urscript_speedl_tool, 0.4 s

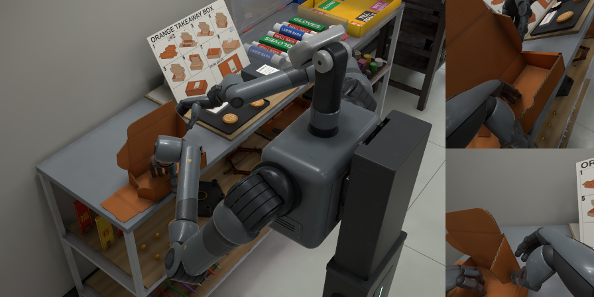R -165 1094 1411, -46 65 -60, -79 0 61, 28, tips 15 26 123, 26 70 124, 6 70 125, -15 70 121. L -196 1177 1241, 5 100 -8, 41 -10 -90, 89, tips 17 7 123, 28 -100 125, 6 -98 125, -17 -100 121. Base. Camera 2002, -1 65 76, 100 2 0

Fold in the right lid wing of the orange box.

speedl(in_tool([0.054, 0.018, 0.046, 0.00, 0.00, 0.00]), a=5) # right
rq_move(163) # right
set_thumb([0.003, -0.002, -0.002]) # right
set_index([0.000, 0.000, 0.000]) # right
set_middle([0.000, 0.000, 0.000]) # right
set_ring([0.000, 0.000, 0.000]) # right
speedl(in_tool([0.000, 0.000, 0.000, 0.00, 0.00, 0.00]), a=5) # left
rq_move(1) # left
set_thumb([0.000, 0.000, 0.000]) # left
set_index([0.000, 0.000, 0.000]) # left
set_middle([0.000, -0.003, -0.002]) # left
set_ring([0.000, 0.000, 0.000]) # left
set_base([0.000, 0.000, 0.000])
